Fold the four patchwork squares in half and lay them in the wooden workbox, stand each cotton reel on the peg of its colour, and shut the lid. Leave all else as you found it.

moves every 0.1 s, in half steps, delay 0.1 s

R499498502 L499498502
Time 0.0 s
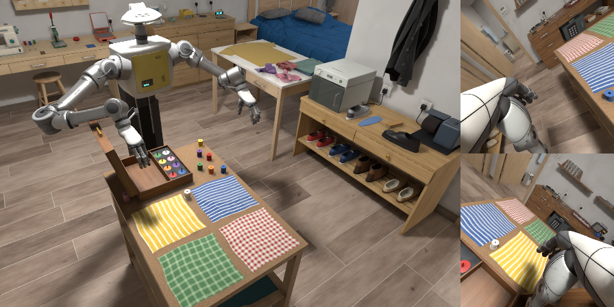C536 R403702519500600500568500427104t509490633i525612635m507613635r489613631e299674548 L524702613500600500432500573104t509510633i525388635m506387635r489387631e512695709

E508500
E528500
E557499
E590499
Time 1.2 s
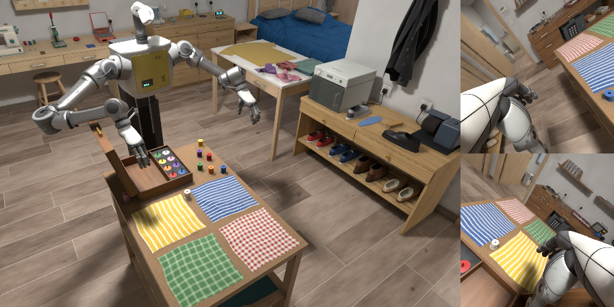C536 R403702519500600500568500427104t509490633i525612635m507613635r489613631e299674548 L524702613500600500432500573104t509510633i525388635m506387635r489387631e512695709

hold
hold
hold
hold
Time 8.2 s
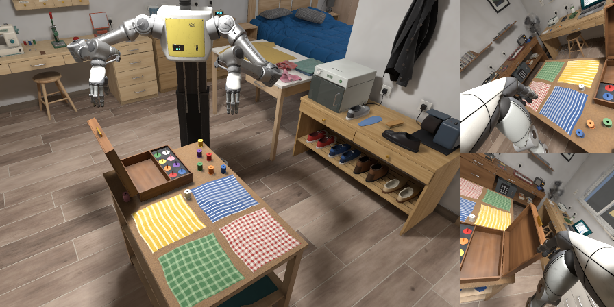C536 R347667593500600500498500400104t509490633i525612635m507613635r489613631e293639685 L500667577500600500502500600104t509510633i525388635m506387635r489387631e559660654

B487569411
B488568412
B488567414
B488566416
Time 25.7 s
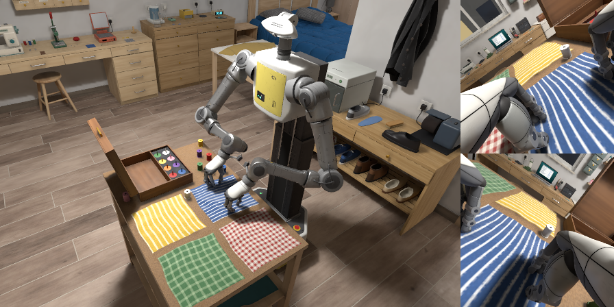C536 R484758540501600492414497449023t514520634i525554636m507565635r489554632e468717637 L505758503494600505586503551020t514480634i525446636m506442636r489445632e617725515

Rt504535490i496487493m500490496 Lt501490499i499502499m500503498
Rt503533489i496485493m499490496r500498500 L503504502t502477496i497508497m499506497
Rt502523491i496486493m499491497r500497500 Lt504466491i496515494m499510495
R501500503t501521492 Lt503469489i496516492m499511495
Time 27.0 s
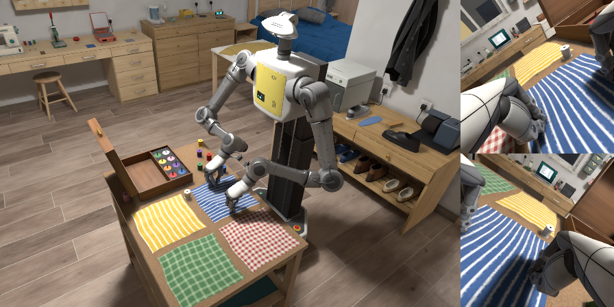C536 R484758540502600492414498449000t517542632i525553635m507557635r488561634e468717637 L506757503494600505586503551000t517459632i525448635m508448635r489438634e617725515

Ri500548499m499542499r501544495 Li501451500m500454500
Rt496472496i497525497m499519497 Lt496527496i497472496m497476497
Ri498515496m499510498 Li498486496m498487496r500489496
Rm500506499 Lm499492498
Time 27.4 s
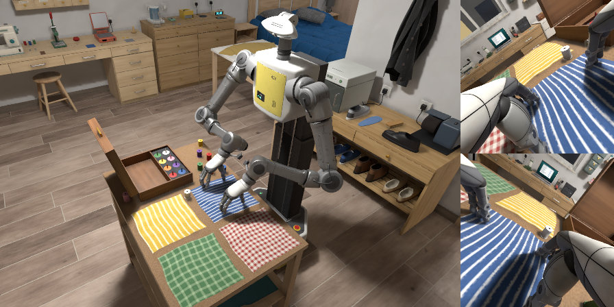C536 R484756540502600493414498449094t509494634i526603638m507607637r489610632e468716637 L506756503495600505586502551095t509506634i526395637m508395637r489394634e616725514

Lr500495498
Lt500501500
hold
hold
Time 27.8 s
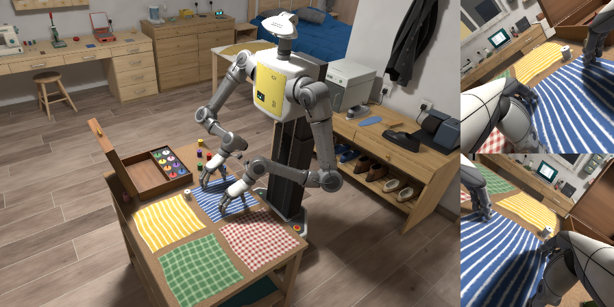C536 R484756540502600493414498449104t509490633i525612635m507613636r489613631e468716637 L506756503495600505586502551104t509510633i525388635m507387635r489387631e616725514

hold
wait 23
R499506502 L500506500
R499514502 L500514500
R498512503
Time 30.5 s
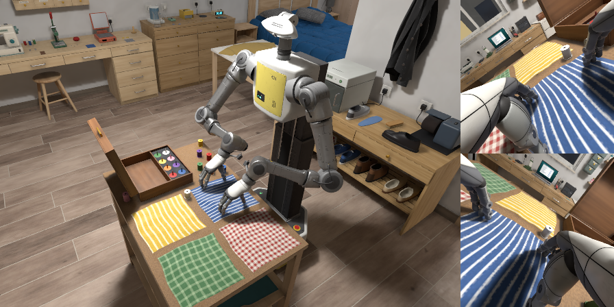C536 R484757540502600493414498449104t509490633i525612635m507613636r489613631e468717637 L506757503495600505586502551104t509510633i525388635m507387635r489387631e617725514

L501504503
hold
L501498503
hold
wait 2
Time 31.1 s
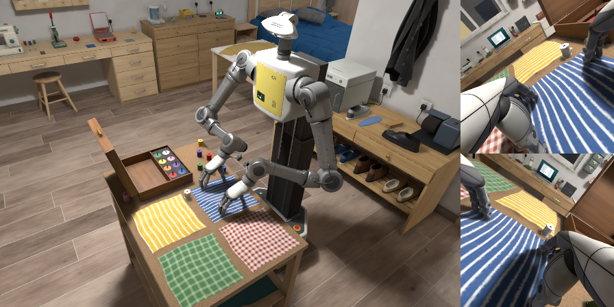C536 R484758540502600493414498449104t509490633i525612635m507613636r489613631e469717637 L506758503495600505586502551104t509510633i525388635m507387635r489387631e617725515

R502500501 L501502503
R502502501 L501504503
R502502501 L501506503
R501502503 L501508503
R501504503502498501500 L501508503502498501500
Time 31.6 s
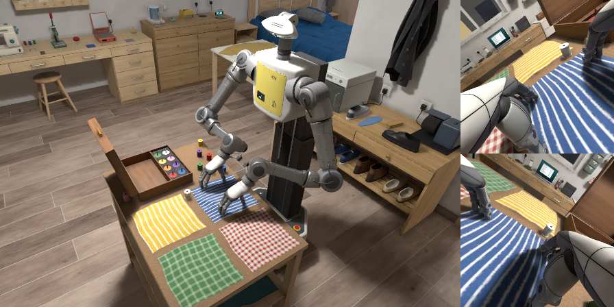C536 R484759540502600493414498449104t509490633i525612635m506613635r489613631e469717637 L506759503495600505586502551104t509510633i525388635m507387635r489387631e617725515

L501506503
R500504500500500500500 Lm499500500
Rm500499500 L501506503500500500500t500499500
hold
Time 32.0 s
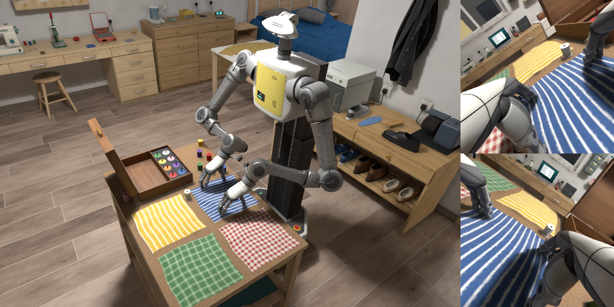C536 R484759540501600493414498449104t509490633i525612635m506613635r489613631e469717637 L506759503494600505586502551104t509511633i525388635m507387635r489387631e617725515

Lm499500501
hold
Lt500497501
Rm501500500
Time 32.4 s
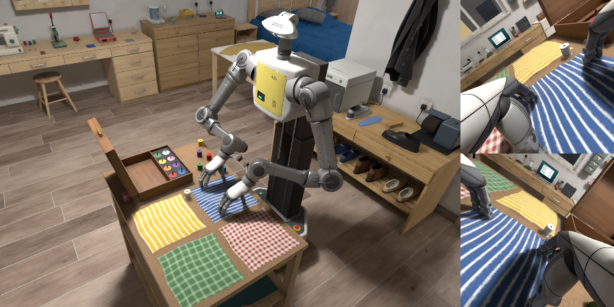C536 R484759540501600493414498449104t509489633i525612635m506613635r489613631e469717637 L506759503494600505586502551104t509512632i525388635m507387635r489387631e617725515

Lt500497501
Rt501505501i500496501m501498500r500497500 Lt501493502i500505501m499502501r500502500
Rt501508501i500492501m500494500r500494500 Lt501490501i500508501m500505500r500506500
Rt502511501i500490500m500491500r500491500 Lt502487501i500510500m500509500r500509500
Rt502513501i500491500m500488501r500494500 L501504503t502486501i500505500m500512500r500510500
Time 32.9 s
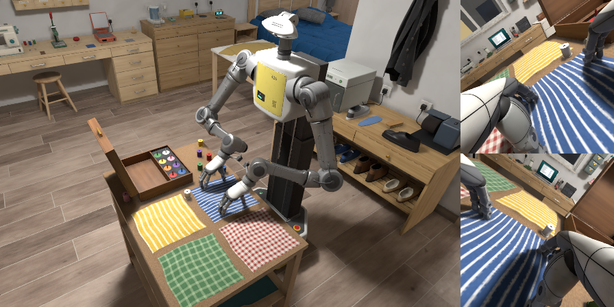C536 R484759540502600493414498449104t509490633i525608636m507612635r489610631e469717637 L506759503494600505586503551104t509510633i525393635m507387635r489389631e617725515

R501502503t501508501i500496500m500493501r500494500 L501504503t501491501i500504500m500513500r500505500
Rt500502501i500497500m500493501r500495500 Lt501490502i500505501m500502501r500505500
Lt501477501i499514501m499505501r500504500
Lt502463499i499519500m499508501
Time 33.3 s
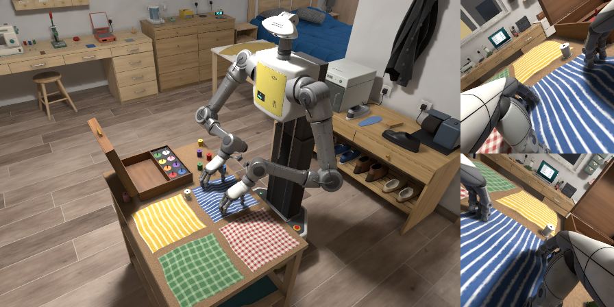C536 R484759540502600493414498449089t510498634i525600636m507606635r489601631e469717637 L506759503495600505586502551089t510503633i525400636m507395635r489399631e617725515

Rt500499500m500495500 Lt502460497i499518499m499510500
Rm500495500 Lt502463495i499512498m500511499r500503500
Rt500505500i500495500m500498500r500497500 L498506499t502474495i500508498m500512499r500506500
Rt500520501i500488500m500495500r500496500 L498504499t500489497i500507498m500513499r500509500
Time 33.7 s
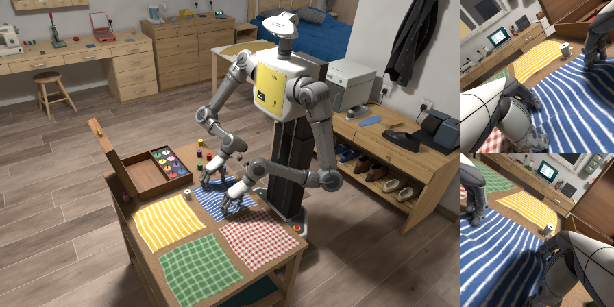C536 R484759540502600493414498449086t510498634i524598635m507602635r489599631e469717637 L506759503495600505586501551047t514475634i524422635m506403635r489403631e617725515

Rt502535499i499481499m500491500r500496500 Lt498502501i501504500m500512500r500510500
Rt502538498i499482499m500488500r499496500 Lt498507502i500500501r500511500
Rt502530497i500489499r499494500 L502504504t498507502m500507500r500511500
R496506499t501517497i500495499m500492499r500492500 L501506503t498505501r500510500
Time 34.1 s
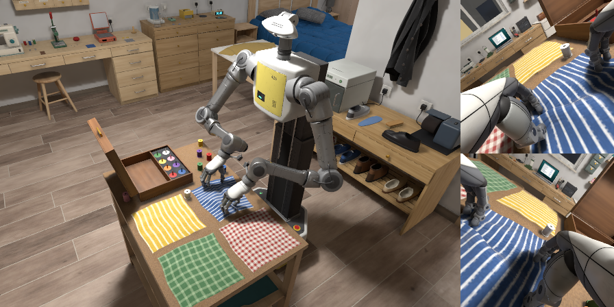C536 R484758540502600494414499449066t511507635i524583635m507596635r489595631e469717637 L506759503494600505586503551031t516466632i524428634m507411635r489413631e617725515

Rt500510497i500493499m500489499r500490500 Lt499504501i501499500
Rt499501500i500495500r500490500 Lt499505501
Rt499498501i501498501m500493501r500489500 Lt499505501
Rt499496501m500494501r500489500 Li500499500r500501500
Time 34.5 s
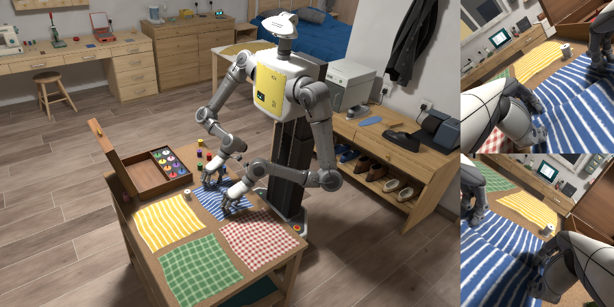C536 R484759540502600493414498449035t515528632i524573634m507586634r489585631e469717637 L505759503494600505586503551034t515470633i525426635m507414635r489424631e617725516

Ri500499501m500496501r500491500 Lt499506501
Li500499501
R503506502r500497500
Ri500499500m500496500r500498500
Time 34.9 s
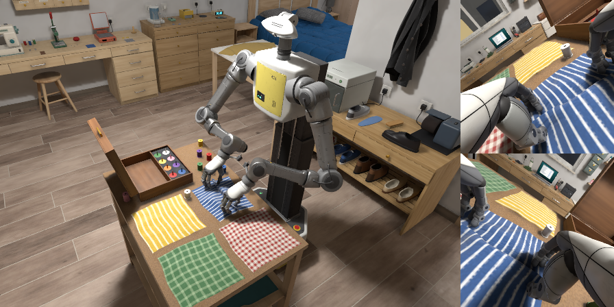C536 R483759540501600493414497449034t515526633i524572636m507581635r489571631e469717637 L505759503494600505586503551035t515471633i525424635m507414635r489425631e617725516

Rt499498501
Lm500503501
Rr500499500
Ri500499500m500495500
R503506502r500499500
Rr500499500
Ri500499500 Lt499504501
Rt500501500i500497499m500495499r500499500 Lt499501501i500501500m500503500
R504506505t501512498i500492498m500491498 Lt500491498i499507498m500506499
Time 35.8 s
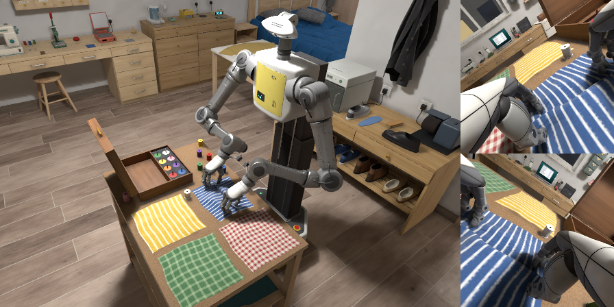C536 R483758540501600493414497449034t514526634i524571636m507580636r489568631e469717637 L505759503494600504586503551037t515472633i525425636m506414635r489425631e617725516

Rt502523493i499486495m499488497 L502504504t501480494i499514496m500510498r500501500
R502504501t503532489i498482494m499489497r500499500 Lt503471490i498517495m500514497
R500502500t502526490i498486495m500491498r500497500 Lt501477492i499513496m500513498r500502500
Rt500516494i499489497r500496500 L503504502t500486495i499509498m500512498r500504500
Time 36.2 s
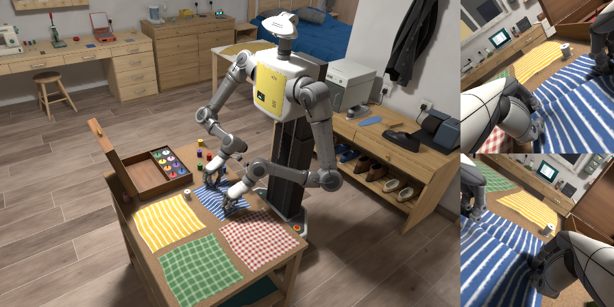C536 R484759540502600493414498449002t518545629i524560632m506567633r489567631e469717637 L505759503494600505586503551008t519453628i524438632m507420634r489426631e617725516

R501500503t500515494i498486495m500495499r500495500 Lt500488495i499510497m499510498r500505500
R501502503t501516493i498484494m500495499r500495500 L502504504t500487495i499512497m499509499r500505500
Rt501517493i498483494m500495499r500495500 Lt500486494i499513496m499508499r500504500
Rt501518492m500495499 L501504503t500485494i499514495m500507499r500504500
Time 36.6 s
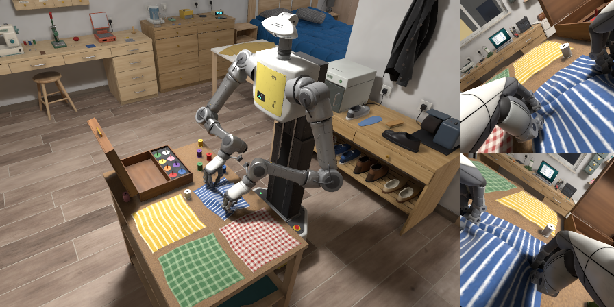C536 R484759540502600493414498449000t518546629i524560634m506562632r489562631e469717637 L506759503494600505586503551003t519451628i524437633m506428633r489431631e617725516

Rt501518492i497482493m499495499r500497500 L503506502t501484493i498515494m500508499r500504500
Rt501519491i496482492m499493498r500497500 Lt501484493
Rt501520491i496481492 Lt501484493i497516494m500507499r500502500
Rt501520491r500498500 Lt501483492i497517493m500507498r500502500
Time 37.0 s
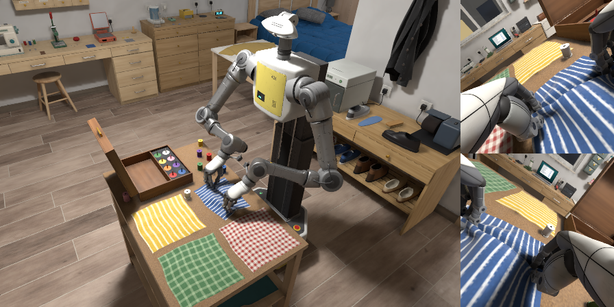C536 R484759540502600493414498449000t518547630i526559635m506561633r489557631e469717637 L505759503494600505586503551000t519450629i525437634m506431633r489436631e617725516

Rt501520491m500493498 Lt501483491m500507498
Rt501520491i493482493r500498500 Lt501482491i498518493m500507498r500502500
Rt502521490m500492497 Lt501482491
Rt502521490i493481492m500492497r500498500 Lt501482491
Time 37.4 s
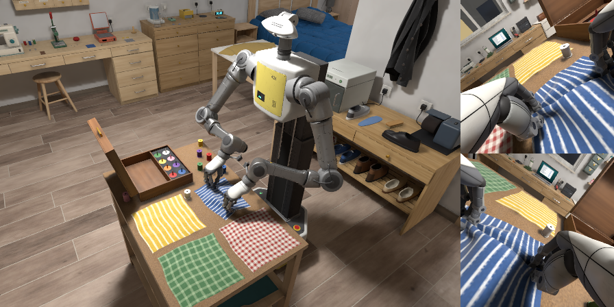C536 R484759540501600493414498449000t518548630i528558635m506561634r489556631e469717637 L506759503494600505586503551000t519450629i525437635m507433633r489438631e617725516

Rt502522490m500492497r500498500 Lt501482491i497519493m499507498
Rt502522490i496478491m500492497 Lt501481491r500501500
Rt502523489i501476490 Lt501481491
Rt502524488i502475489m500493497r500499500 Lt501480490i496519492m500507498r500502500
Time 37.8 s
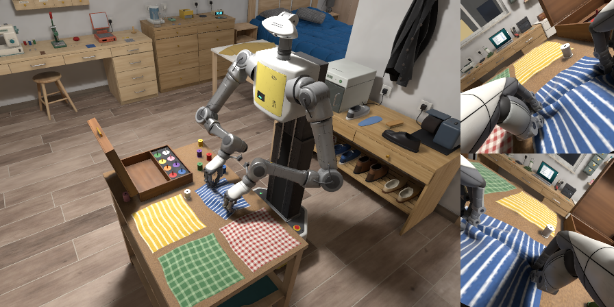C536 R484759540501600493414497449000t518547631i520561637m506558634r489554631e469717637 L506759503494600505586503551000t519451630i526438635m506434634r489439631e617725516

Rt502524489i497475489 Lt502480490
Rt502523489r500499500 Lt502480490
Rt502523489r500499500 Lt502480490i496520492
R502502504t502524488m499491496 L501502503t502480490
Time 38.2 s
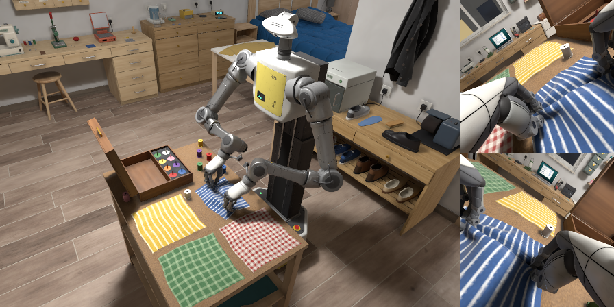C536 R483759540501600493414497449000t518548631i527558636m507559634r489553631e469717637 L506759503494600505586503551000t519450630i525438635m507435634r489441631e617725516

R502492504t502524488i493477490r500499500 L501494503t502479490m500507498
R501480503t502524488 L502482501t502479489i497521491r500501500
R502468501t502524488 L503468502501500498500t502478489
R502456501t502525488 L502456501t502478489i497522491m499505498r500502500
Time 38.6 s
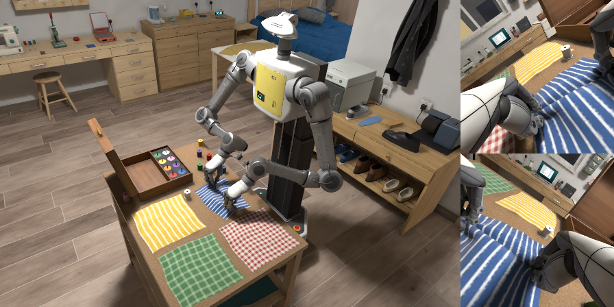C536 R484757540502600493414498449000t518547632i526558637m506558634r489552631e469717637 L506757503494600505586502551000t519450631i524438636m507439633r489441631e617725515

R502448501t503525488i494477490e488488485 L501448503499500497500t502478489
R499446502501500498500t503525488m500491496e485486483 L499444502t502478489
R499446502t503525487i494476489e488486482 L499444502t502477488i499524490
R499446502t503526487e491486482 L499446502t502477489
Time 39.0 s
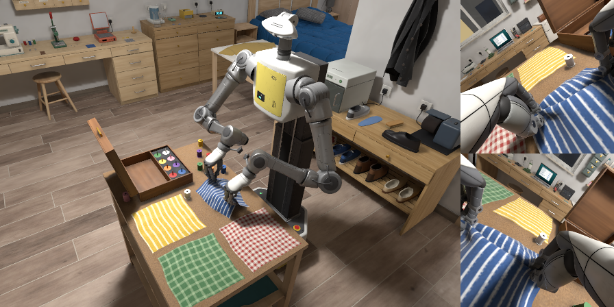C536 R484746540502600493414499449000t518547632i526558637m506557635r489552631e467715635 L506746503496600505586501551000t519450631i521437636m506440633r489443631e614724511

R499446502t503526487i494475489e491486482 L499446502t502477489
R497446501t503526487e489484481 L499446502t502478489i491519491m500505498r500501500
R496448499500498500500t503526487 L494446501t502478489i489518492r500502500
R491446499t503527487m500491496 L493446500500498500500t502479489i491520492
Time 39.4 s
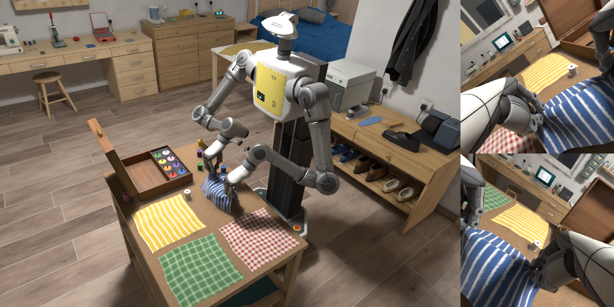C536 R483736540503600493414499449000t518547632i526558637m506557635r489552631e465712631 L505736503496600505586501551000t519448631i531441636m506439633r489443631e610723507

R489448498500498500500t503527486 L493446500500496500500t502478488i495526489
R488448497502496501500t503527486 L493446500t502478488
R488448497502496501500t503527486m499491495 L491448499500496500500t502478488
R488452497500496500500t503527486e482478483 L491452499t502478488
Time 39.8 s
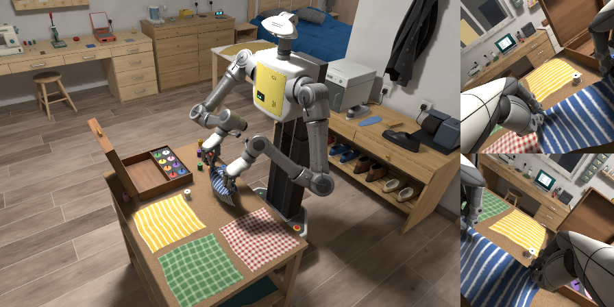C536 R481724539502600494416499446000t518547632i526557637m507557635r489552631e462709627 L504724502495600505585501553000t519448631i528438637m505441633r489445631e602721503

R488458497t503527486e482478488 L492460502500498500500t502478488m501505498
R491470499500498500500t503527486 L493468503498498499500t502478488i492523490
R494478501t503527486 L494476501t502478488
R496486502t503527486 L499486502t502478488
